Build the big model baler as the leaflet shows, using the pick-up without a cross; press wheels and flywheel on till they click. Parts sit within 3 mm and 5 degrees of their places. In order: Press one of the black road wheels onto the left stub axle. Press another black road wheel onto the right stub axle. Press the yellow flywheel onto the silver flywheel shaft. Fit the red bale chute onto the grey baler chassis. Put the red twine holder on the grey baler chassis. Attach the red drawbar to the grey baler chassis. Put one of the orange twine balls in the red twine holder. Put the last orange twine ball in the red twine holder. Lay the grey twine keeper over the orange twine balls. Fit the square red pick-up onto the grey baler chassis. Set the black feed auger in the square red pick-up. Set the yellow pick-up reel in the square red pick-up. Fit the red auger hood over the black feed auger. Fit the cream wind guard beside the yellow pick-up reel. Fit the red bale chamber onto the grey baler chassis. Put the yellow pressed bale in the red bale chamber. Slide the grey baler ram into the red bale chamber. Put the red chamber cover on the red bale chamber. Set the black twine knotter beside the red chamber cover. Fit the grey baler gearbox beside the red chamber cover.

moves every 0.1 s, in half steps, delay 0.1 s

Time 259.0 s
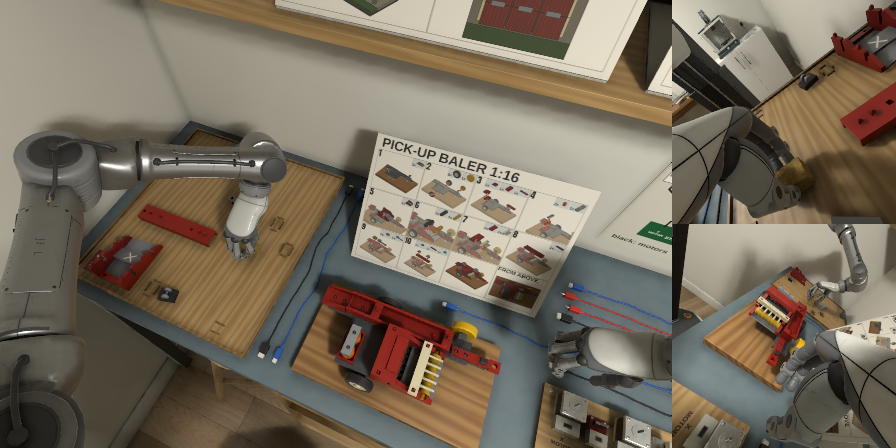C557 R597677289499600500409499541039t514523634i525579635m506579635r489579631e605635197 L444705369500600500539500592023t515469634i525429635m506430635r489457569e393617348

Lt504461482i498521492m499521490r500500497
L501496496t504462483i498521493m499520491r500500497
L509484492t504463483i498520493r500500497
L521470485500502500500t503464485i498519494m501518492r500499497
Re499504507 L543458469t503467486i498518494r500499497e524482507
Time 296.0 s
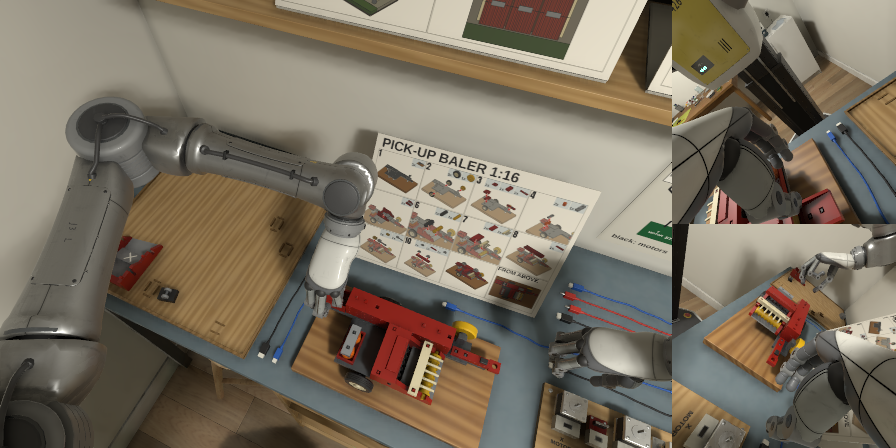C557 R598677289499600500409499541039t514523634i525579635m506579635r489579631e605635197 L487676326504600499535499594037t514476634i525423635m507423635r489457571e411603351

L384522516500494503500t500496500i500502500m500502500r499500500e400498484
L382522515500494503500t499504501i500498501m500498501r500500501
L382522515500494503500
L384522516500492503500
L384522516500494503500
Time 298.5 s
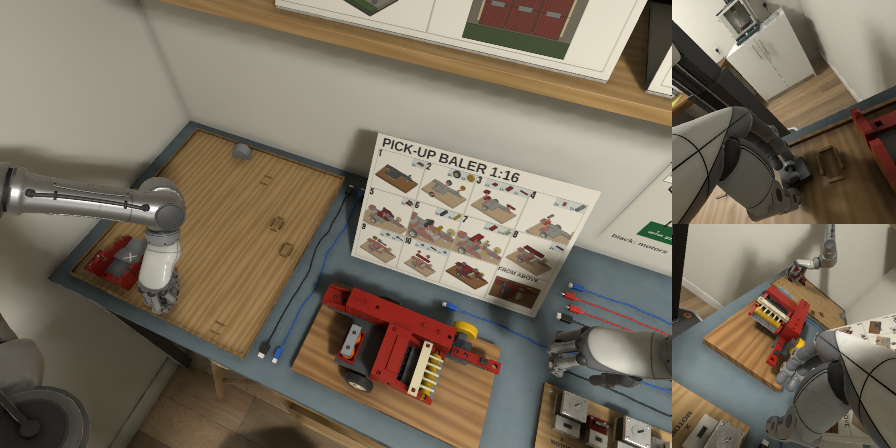C557 R597677289499600500409499541039t514523634i525579635m506579635r489579631e605635197 L404708340499600500517500598027t515471635i525428636m506428636r489457571e357602328

Lt500495498i500503499m500502499
L500502497t501488496i499505498m500504498r500500497
Lt501486496i499506498m500504498
L501498499t501484496i499508498m500506498r500500497
L501496499t501484496r500500497
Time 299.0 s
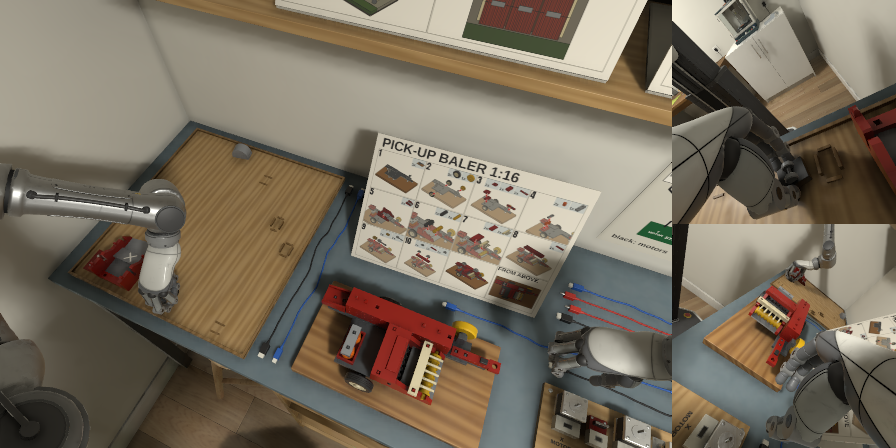C557 R597677289499600500409499541039t514523634i525579635m506579635r489579631e605636197 L403709339499600500517500598023t515469634i525430635m507429635r489457569e357603328

L500494497t501484495i499510497m500508497r500500497
Lt501484495r500500497
Lt501484495r500499497
L500496497t501484495r500499497
Lt501484495r500499497
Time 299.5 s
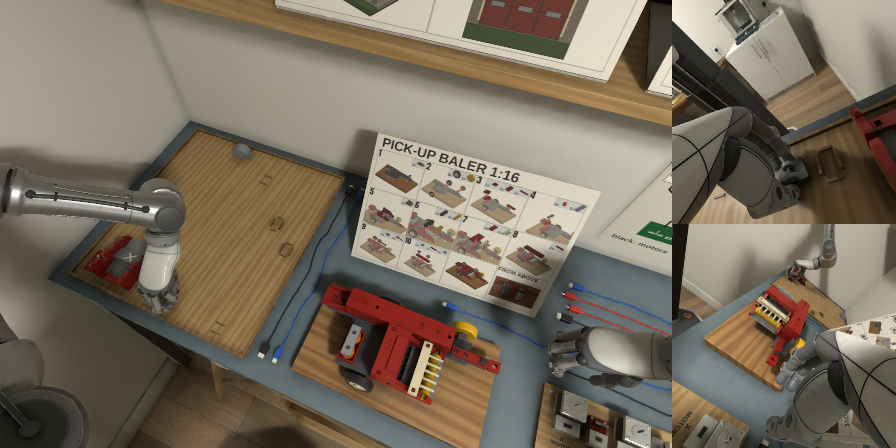C557 R597677289499600500409499541039t514523634i525579635m506579635r489579631e605635197 L404708339500600500517500598023t515469634i526430635m507429635r489456564e357602328

Lt501484496
Lt501484496r500499498
Lt501484496
L501498496t501483496i499509498r500498499
Lt501483495
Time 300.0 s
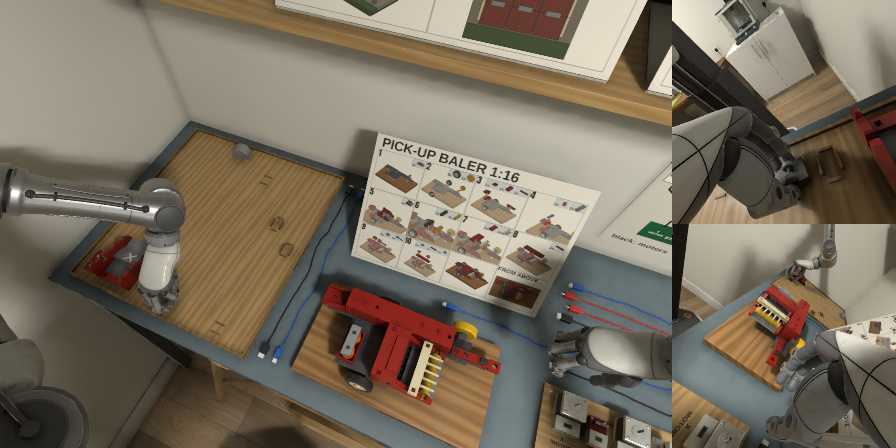C557 R597677289499600500409499541039t514523634i525579635m506579635r489579631e605635197 L404708339500600500517500598023t515469634i526431635m507430635r489454561e357602328

Lt501483495
Lt501483495
Lt501483495i498509497
L501498499t501483495
L509488497t501483495
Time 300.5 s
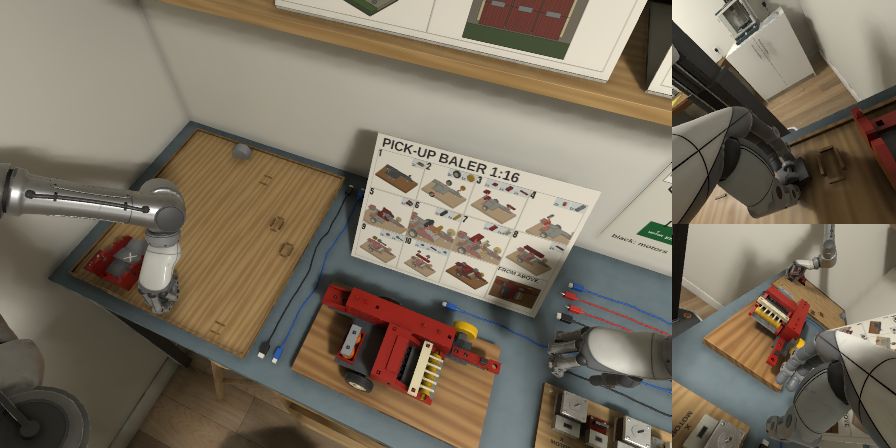C557 R597677289499600500409499541039t514523634i525579635m506579635r489579631e605635197 L404708339500600500517500598023t515469634i526431635m507430635r489453560e357602328

L521474496500502500500t501483495
L542462492t501483495
L567456491500504500500t501483495e527496521
L585456487500504500500t501483495e539500531
L596458487500506500500t501483495e549506539
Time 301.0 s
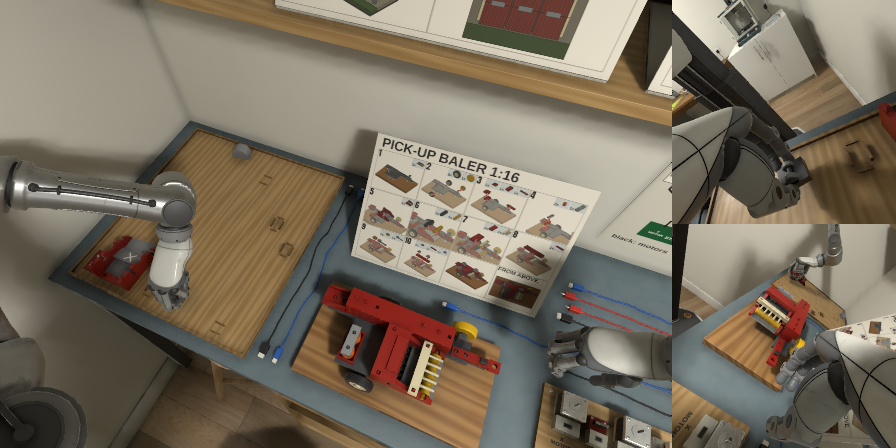C557 R597677289499600500409499541039t514523634i525579635m506579635r489579631e605636197 L417699337499600500520500598023t515469634i525431635m507430635r489453560e361601331

L601458485500506500500t501483495e559510543
L602458487499504501500t501483495
L602460487500504500500t501483495
L601462485500506500500t501483495
L602462484499506499500t501483495
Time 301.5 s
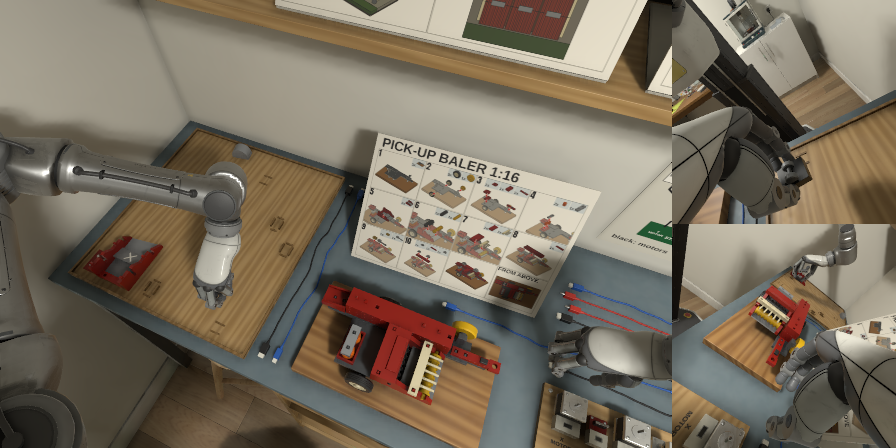C557 R597677289499600500409499541039t514523634i525579635m506579635r489579631e605636197 L443689334498600501525500597023t515469634i525431635m507430635r489453560e377603341

L603464485499506499500t501483495
L603468485t501483495e593504535
L603472485500504500500t501483495e597502530
L605474484500506500500t501483495e604504526
L605474484499506499500t501483495e604508521
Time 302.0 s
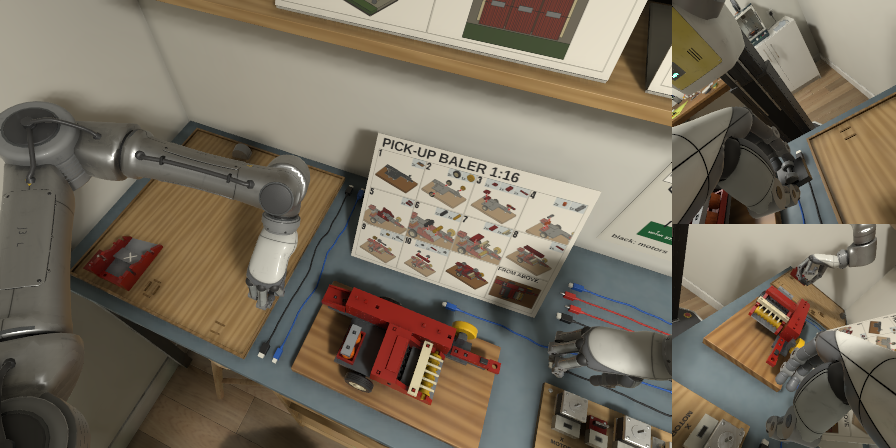C557 R597677289499600500409499541039t514523634i525579635m506579635r489579631e605635197 L470681331497600500530501596023t515469634i525431635m507430635r489453560e401604349

L606476485500506497500t501483495e605510515
L605478487500506497500t501483495e605510509
L605480484501506499500t501483495e609504502
L603482485t501483495
L593490487501504499500t501483495
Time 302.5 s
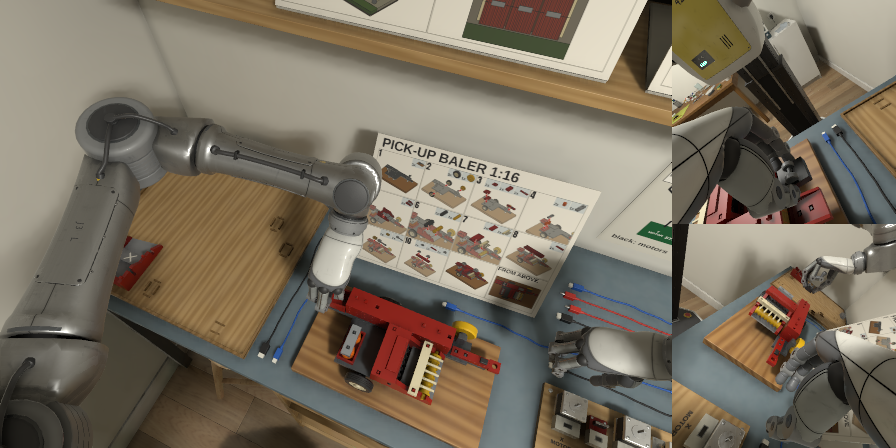C557 R598677289499600500409499541039t514523634i525579635m506579635r489579631e605636197 L498676327497600500534501594023t515469634i525431635m507430635r489453560e428605351

L576498489499504499500t501483495
L551506492t501483495
L527510496501502499500t501483495
L507508499t501483495
L499502499t501483495
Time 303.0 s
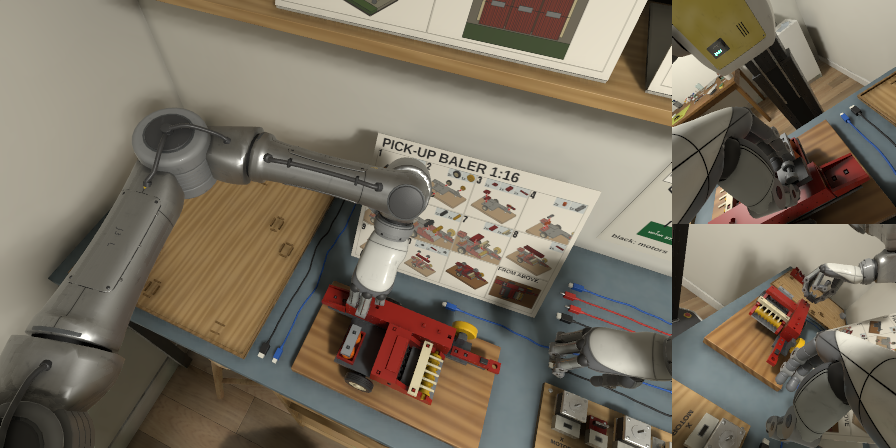C557 R598677289499600500409499541039t514523634i525579635m506579635r489579631e605635197 L511677325497600500537501593023t515469634i525431635m507430635r489453560e441609349

Lt501483495
Lt501483495
Lt501483495
Lt501483495
Lt501483495
Lt501483495
L496500501t501483495
Lt501483495
L497498500t501483495
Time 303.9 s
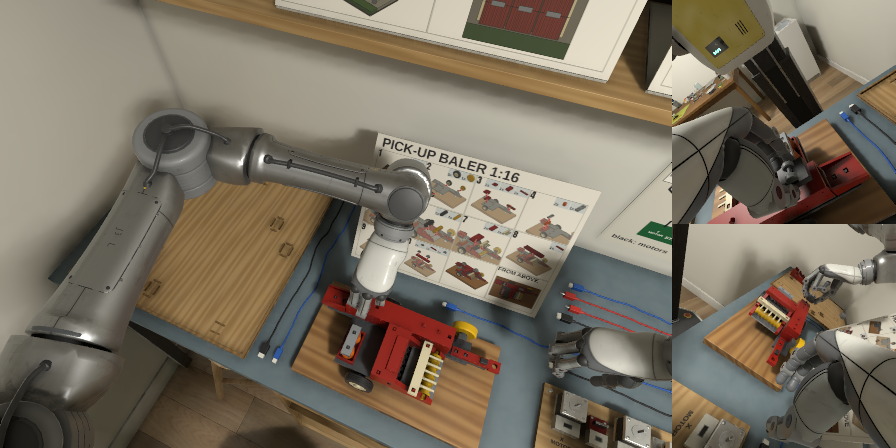C557 R598677289499600500409499541039t514523634i525579635m506579635r489579631e605636197 L511677325498600500537501593023t515469634i525431635m507430635r489453560e441609349

Lt501483495
L497498497t501483495
L497502497t501483495
L497506497503502500500t501483495
L499510496t501483495e511500497
L499514496t501483495
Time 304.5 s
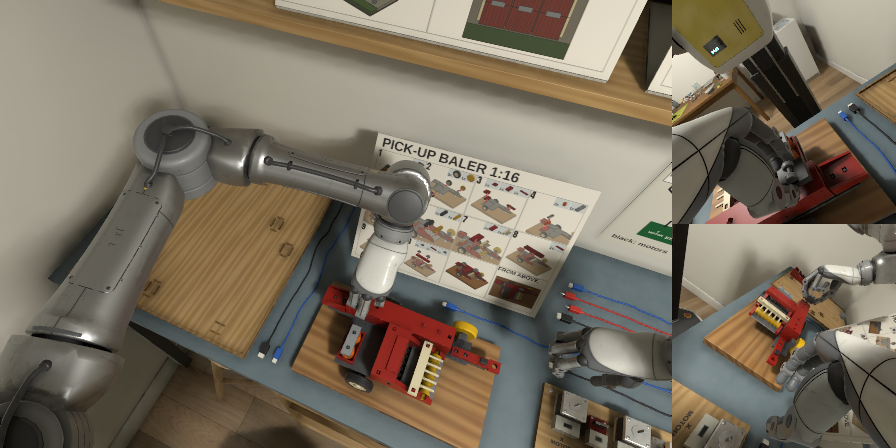C557 R598677289499600500409499541039t514523634i525579635m506579635r489579631e605636197 L511679325497600501537500593023t515469634i525431635m507430635r489453560e441609349

L497518497t501483495
L496518499t501483495
L497514500t501483495
L497508500500500500500t501483495
Lt501483495
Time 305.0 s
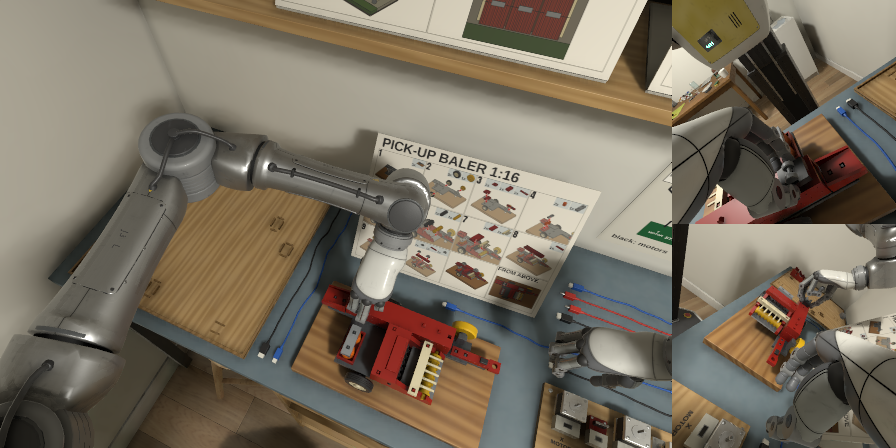C557 R598677289499600500409499541039t514523634i525579635m506579635r489579631e605636197 L511683325497600501537500593023t515469634i525431635m507430635r489453560e442611349

Lt501483495
Lt501483495
Lt501483496
Lt501490498i499505499m500504499
L499498499t500498500i500501500m500501500
Lt500500499i500499500m500499500
Lt500500499
L496498499t500500499i500499500m500499500
Lt500501500i500499500m500499500
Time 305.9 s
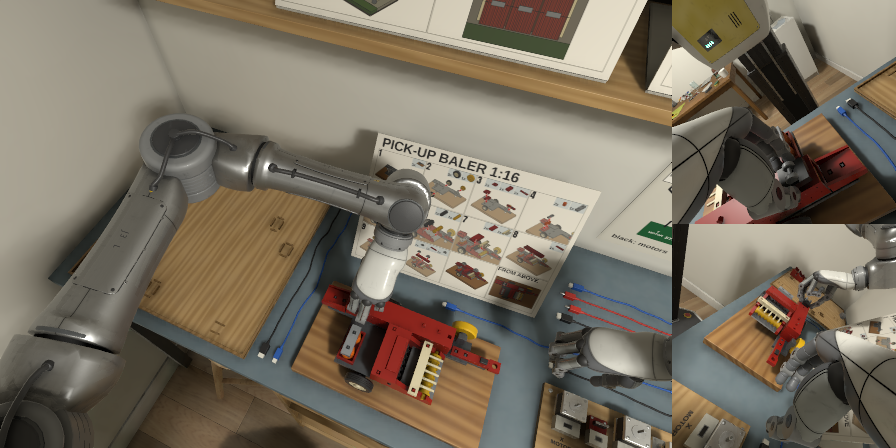C557 R598677289499600500409499541039t514523634i525579635m506579635r489579631e605636197 L511683325497600501537500593026t515471634i526429636m507428635r489453560e442611349

Lt499504500i500496500m500496500
Lt499504500i500495500m500495500r500502504
Lm500497500r500501505
Lt500501500r500501506
Lr500501506
